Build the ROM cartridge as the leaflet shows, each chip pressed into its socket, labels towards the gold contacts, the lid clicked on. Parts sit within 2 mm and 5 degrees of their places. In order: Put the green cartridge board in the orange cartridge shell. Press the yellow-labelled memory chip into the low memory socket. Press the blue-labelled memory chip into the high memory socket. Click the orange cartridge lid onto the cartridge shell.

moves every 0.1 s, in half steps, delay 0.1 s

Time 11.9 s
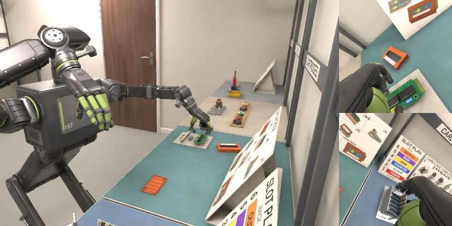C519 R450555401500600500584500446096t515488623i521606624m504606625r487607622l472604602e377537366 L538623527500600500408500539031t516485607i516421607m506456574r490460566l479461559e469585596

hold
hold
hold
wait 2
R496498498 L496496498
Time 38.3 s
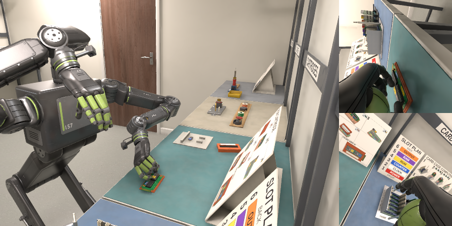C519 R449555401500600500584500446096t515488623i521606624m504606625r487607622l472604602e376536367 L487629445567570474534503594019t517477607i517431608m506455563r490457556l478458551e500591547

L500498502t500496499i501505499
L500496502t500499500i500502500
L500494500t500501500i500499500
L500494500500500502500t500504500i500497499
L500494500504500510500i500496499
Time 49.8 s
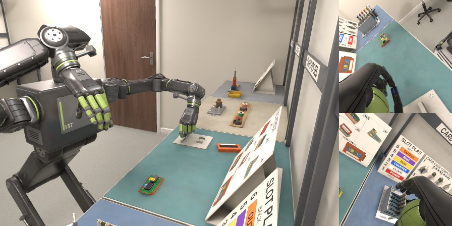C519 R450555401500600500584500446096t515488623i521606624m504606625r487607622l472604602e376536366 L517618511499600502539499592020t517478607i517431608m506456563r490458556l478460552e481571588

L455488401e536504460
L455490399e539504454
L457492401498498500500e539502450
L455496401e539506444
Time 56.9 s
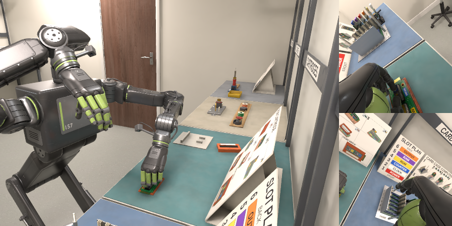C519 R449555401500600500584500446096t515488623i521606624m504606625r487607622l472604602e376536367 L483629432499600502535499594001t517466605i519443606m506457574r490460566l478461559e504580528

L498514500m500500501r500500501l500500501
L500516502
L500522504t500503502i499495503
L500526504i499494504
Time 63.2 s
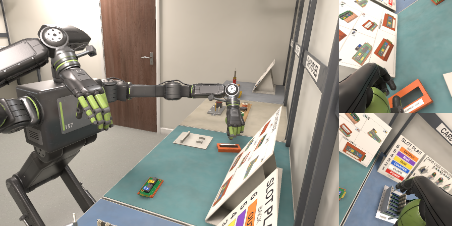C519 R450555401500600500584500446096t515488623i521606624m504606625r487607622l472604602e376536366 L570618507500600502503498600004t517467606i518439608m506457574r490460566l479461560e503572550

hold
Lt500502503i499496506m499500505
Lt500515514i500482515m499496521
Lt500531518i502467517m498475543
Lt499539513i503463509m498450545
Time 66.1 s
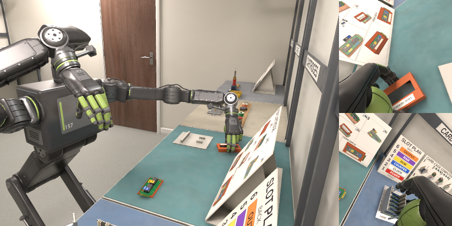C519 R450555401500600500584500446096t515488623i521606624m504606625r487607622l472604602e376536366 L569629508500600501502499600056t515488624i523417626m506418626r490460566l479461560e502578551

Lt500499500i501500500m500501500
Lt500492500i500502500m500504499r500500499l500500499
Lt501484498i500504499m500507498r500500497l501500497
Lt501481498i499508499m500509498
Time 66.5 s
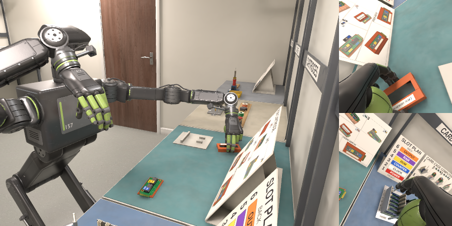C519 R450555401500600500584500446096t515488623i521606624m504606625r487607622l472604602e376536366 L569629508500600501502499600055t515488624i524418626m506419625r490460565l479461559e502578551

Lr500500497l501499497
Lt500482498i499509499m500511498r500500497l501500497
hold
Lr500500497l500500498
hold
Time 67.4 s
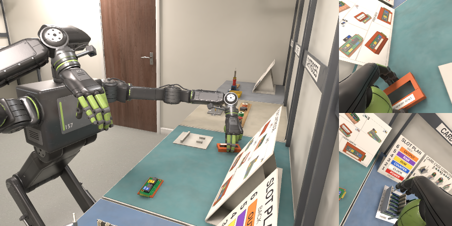C519 R450555401500600500584500446096t515488623i521606624m504606625r487607622l472604602e376536366 L569628509500600501502499600053t515487624i524419625m507419625r490460558l479461553e502578551

L496478500
L496472500r500499499l500499499
L494464496
L486458488498498500500
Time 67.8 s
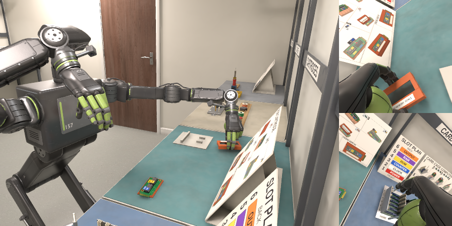C519 R450555401500600500584500446096t515488623i521606624m504606625r487607622l472604602e376536366 L569624509500600501502499600053t515487624i524419625m507419625r490459557l478459551e502576551

L468460472500492500500r499498499l500499500e485488544
L449466457500484500500e479492562
L433472443500478500500e477490562
L425476435500474500500
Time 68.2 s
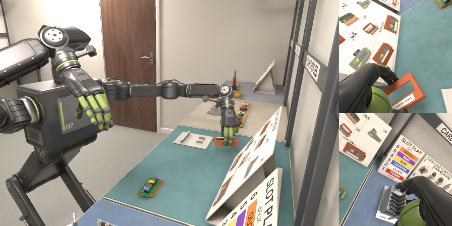C519 R450555401500600500584500446096t515488623i521606624m504606625r487607622l472604602e376536367 L562617502500600501494499600053t515487624i524419625m507419625r490457556l478458551e499574560

L419478429498470500500
L419480427498468500500
L421484431498466502500
L423488433498464502500
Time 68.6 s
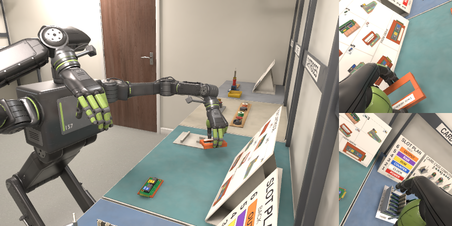C519 R450555401500600500584500446096t515488623i521606624m504606625r487607622l472604602e376537367 L543613485500600500468500595053t515487624i524419625m507419625r490457556l478458551e495572570

L425492433498462500500
L427492435500464500500
L429494435500464502500
L429498437500462502500
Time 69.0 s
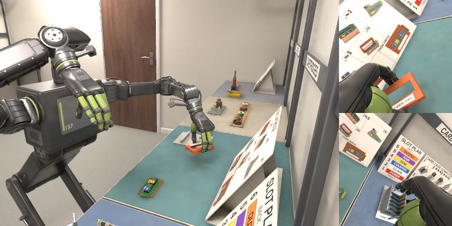C519 R450555401500600500584500446096t515488623i521606624m504606625r487607622l472604602e376537367 L529612473500600500447500585053t515487624i524419625m507419625r490457556l478458551e496571568

L429500437498462500500e525492444
L429500437498464500500
L427502435500464502500
L423506431500464502500t502482497m499510498
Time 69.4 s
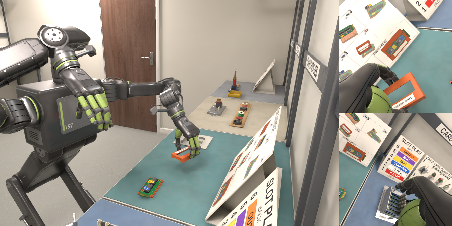C519 R450555401500600500584500446096t515488623i521606624m504606625r487607622l472604602e376536367 L514612460500600500426500568053t515487624i524419625m507419625r490457556l478458551e501570556

L421510431500464500500
L421514431500466500500
L423516433500470500500e500504376
L427516437500474500500e489506382
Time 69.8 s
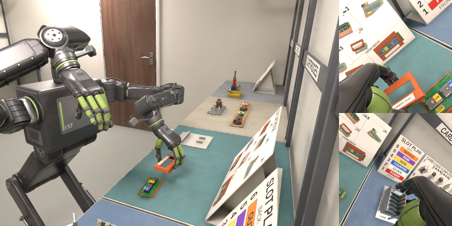C519 R450555401500600500584500446096t515488623i521606624m504606625r487607622l472604602e376536367 L497615445500600500412500547053t516487624i523419625m506419625r490457556l478458551e505571531

L439516447500480500500e485510404
L453516459500486502500e485512430
L470518478
L486518490500498500500
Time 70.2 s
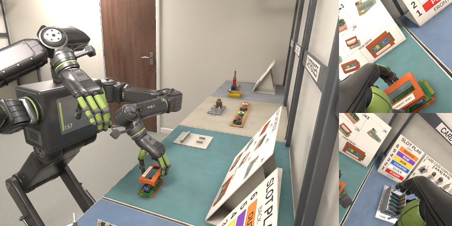C519 R449555400500600500584500446096t515488623i521606624m504606625r487607622l472604602e376536367 L485619434499600500406499534053t516487624i523419625m506419625r490457556l478458551e502573510

L496510498
L498502502498500500500
hold
Lt500482497m500510498
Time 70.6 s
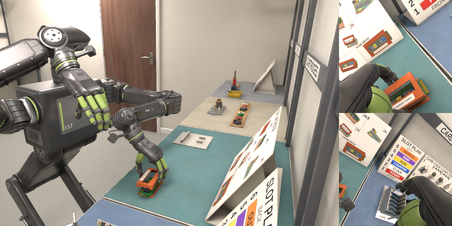C519 R449555400500600500584500446096t515488623i521606624m504606625r487607622l472604602e376536367 L484621433500600500406500534053t516487624i523419625m506419625r490457556l478458551e501575507

hold
hold
L502498504
hold
hold
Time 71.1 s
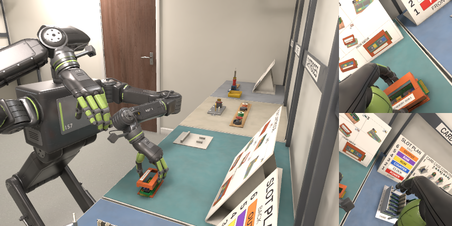C519 R449555400500600500584500446096t515488623i521606624m504606625r487607622l472604602e376536367 L484621433500600500406500534053t516487624i523419625m506419625r490457556l478458551e501575507

hold
L500506502502500500500
L500516502
L500520502502500500500
L500518502
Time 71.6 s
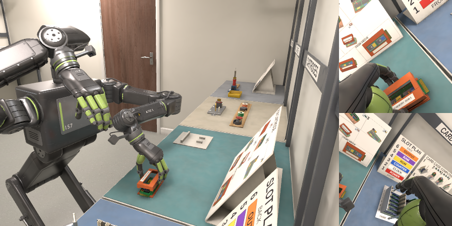C519 R449555400500600500584500446096t515488623i521606624m504606625r487607622l472604602e376536367 L484623433500600501406499534053t516487624i523419625m506419625r490457556l478458551e501576507

L498512502
L498508502
L500506502
L502504502
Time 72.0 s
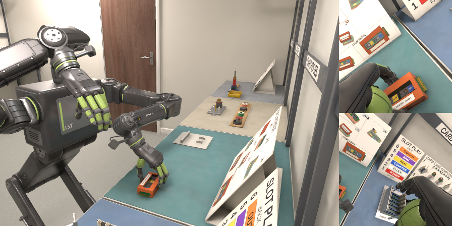C519 R449555400500600500584500446096t515488623i521606624m504606625r487607622l472604602e376536367 L484626433500600501406499534053t516487624i523419625m506419625r490457556l478458551e501577507

L502502502t499482498
L500502502
hold
hold
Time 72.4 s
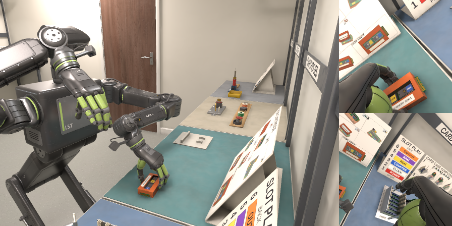C519 R449555400500600500584500446096t515488623i521606624m504606625r487607622l472604602e376536367 L484628433500600501406499534053t515487624i523419625m506419625r490457556l478458551e501578507

L498500502t501477496i499510499m500512498
L498504502t502466492i499516498m500517496r500500501
L500510504t503462490i498518497m500519495
L500516504t503461489i498519497m500520495
L500520504502500500500r500500499
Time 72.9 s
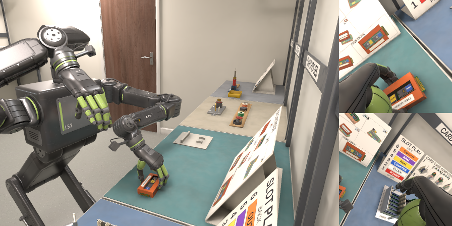C519 R449555401501600500584500446096t515488623i521606624m504606625r487607622l472604602e376536367 L484628433500600501406500534052t514486624i523420625m506419625r490457557l478458551e501579507

L500524504t504462489i499519497
L500526504
L500526504
hold
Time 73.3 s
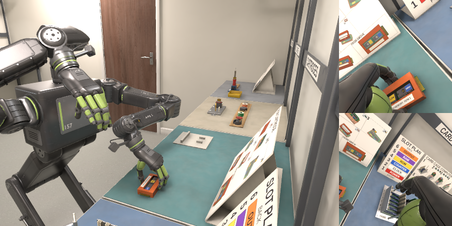C519 R449555401501600500584500446096t515488623i521606624m504606625r487607622l472604602e376536367 L484628433500600501406500534051t514486624i523420625m507420625r490457556l478458551e501579507

hold
L500498502t502480497i499510499m499510498
L500496502t500500501i500501500m500501500
L500498502t500502500i500498500m500498500
L498496504t500503500i500496500m500496500
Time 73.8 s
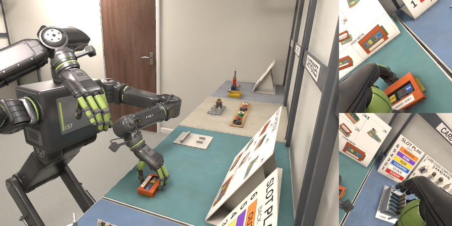C519 R450555400500600500584500446096t515488623i521606624m504606625r487607622l472604602e376537367 L485628433500600502406499534054t514489624i523419625m506419625r490457556l478458551e501579507

Lt500510499i500489500m500489500r500501502l500501501
L498494502t500516499i500485500m500485500r500503503l501502505
L500488502t500511500i500491500m500491500r500502506l500501503
L500482502t501504501r500501504l501502505
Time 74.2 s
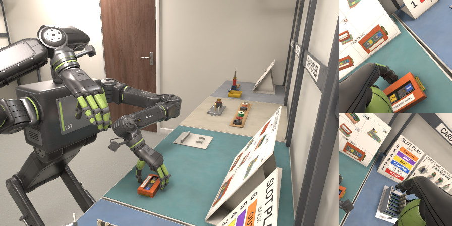C519 R449555400500600500584500446096t515488623i521606624m504606625r487607622l472604602e376536367 L484627433500600502406499534082t514502624i524405625m507405625r490460559l478460554e501578507

L500474502l501501504
L500468502t500498500r500500502
L498460504r500500502
L500452508t500499500r500500502l500500502e506456506
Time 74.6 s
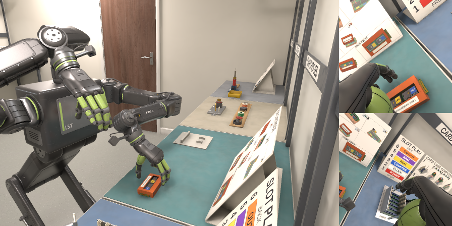C519 R449555400500600500584500446096t515488623i521606624m504606625r487607622l472604602e376536367 L484622433500600502406499534080t515501624i523406625m506405625r490460562l479461558e501576507

Re502504500 L504440526r500500502e510428522
L507434544r500500502e510420540
L509438550r500500502e509438550
L507452548500502500500e505452548
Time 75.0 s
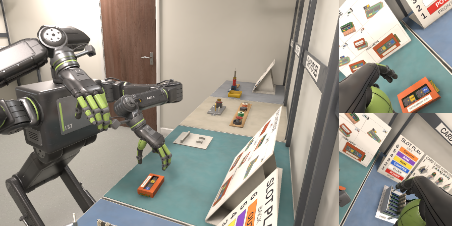C519 R449555400501600500584500446096t515488623i521606624m504606625r487607622l472604602e376537367 L486609439500600502406500534080t515501624i523406625m506405625r490460565l478461560e502563511

L506466538e502462538
L504476526e500470528
L502488514e498484512
hold
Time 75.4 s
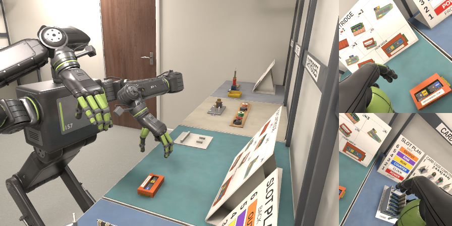C519 R449555401500600500584500446096t515488623i521606624m504606625r487607622l472604602e376537366 L487603446500600502406499535080t515501625i523406625m506405625r490460566l478461560e503555520

hold
hold
hold
hold
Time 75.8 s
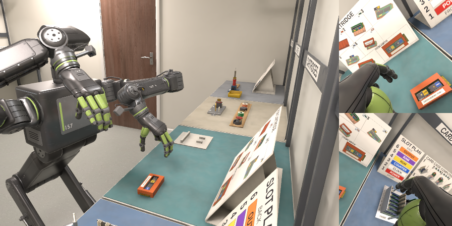C519 R449555400500600500584500446096t515488623i521606624m504606625r487607622l472604602e376537367 L487603446500600502406499535080t515501625i523406625m506405625r490460566l478461560e503554520

hold
hold
hold
hold
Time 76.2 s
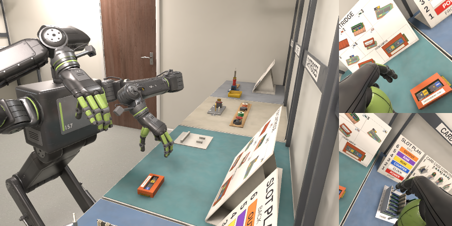C519 R449555401500600500584500446096t515488623i521606624m504606625r487607622l472604602e376537367 L487603446500600502406499535080t515501625i523406625m506405625r490460566l478461560e503554520

done
